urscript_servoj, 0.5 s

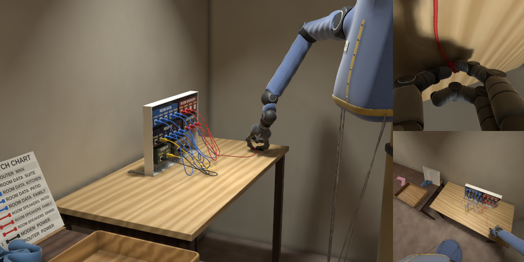R joints 17 88 -73 110 -29 -57 124, 382 -809 844, 19 -60 -77, 85 -29 44, 0, tips 0 -24 168, 15 2 172, -15 -25 119. Torso joints 920. Base. Camera 826 1847 1573, -4 -97 -23, -100 4 0
servoj([0.3008, 1.5380, -1.2782, 1.9111, -0.5119, -0.9966, 2.1555])
rq_move(255)
set_thumb([0.000, -0.024, 0.168])
set_index([0.015, 0.002, 0.172])
set_middle([-0.015, -0.025, 0.119])
set_torso([0.920])
set_base([0.000, 0.000, 0.0000])

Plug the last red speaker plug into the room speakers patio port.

servoj([0.3387, 1.6213, -1.2205, 2.0178, -0.6338, -0.9868, 2.1762])
set_thumb([0.000, -0.011, 0.165])
set_index([0.015, -0.022, 0.155])
set_base([0.000, 0.000, -0.0002])
